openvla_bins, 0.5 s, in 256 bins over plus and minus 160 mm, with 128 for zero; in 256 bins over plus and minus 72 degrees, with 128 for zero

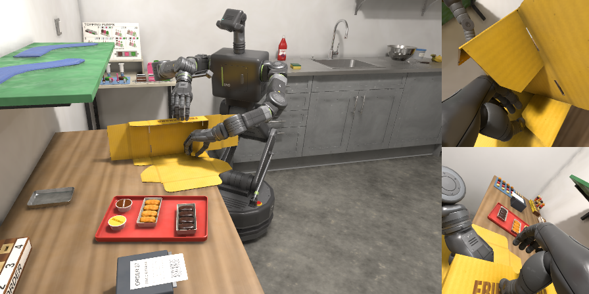R -134 -117 1236, -2 99 15, 2 15 -99, 62, tips 16 9 124, 21 86 125, 4 86 125, -12 87 122, -28 89 109. L -109 21 1303, -37 79 48, 88 46 -7, 14, tips 15 -33 124, 21 -62 126, 4 -62 125, -12 -62 122, -28 -65 110. Base. Camera 595, 2 -91 -42

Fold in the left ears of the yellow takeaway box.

127 130 128 128 128 128 197 128 126 128 128 128 128 128 128 128 128 128 128 128 128 128 155 118 103 141 108 127 164 129 145 125 128 115 128 128 116 128 128 117 128 128 115 128 128 128 128
